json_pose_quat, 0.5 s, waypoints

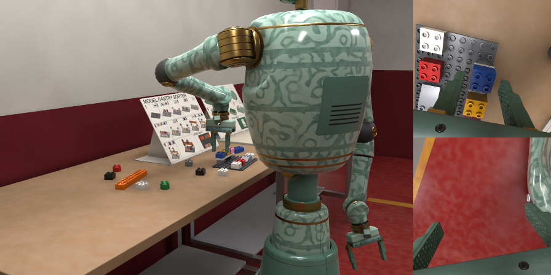R -33 -310 538, -26 -14 -96, 30 93 -21, 110. L 410 71 928, 0 0 -100, 80 60 0, 46. Base. Camera -1037 937 1301, 86 -48 -19, -49 -87 -1
{"right": {"position": [-0.033, -0.310, 0.538], "rotation": [0.118, -0.163, -0.975, 0.090], "gripper": 0.110}, "left": {"position": [0.410, 0.071, 0.928], "rotation": [0.001, -0.449, -0.894, -0.002], "gripper": 0.046}, "base": [0.000, 0.000, 0.000]}

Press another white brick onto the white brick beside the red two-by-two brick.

{"left": {"position": [0.320, 0.116, 0.956], "rotation": [0.003, -0.460, -0.888, -0.002]}}
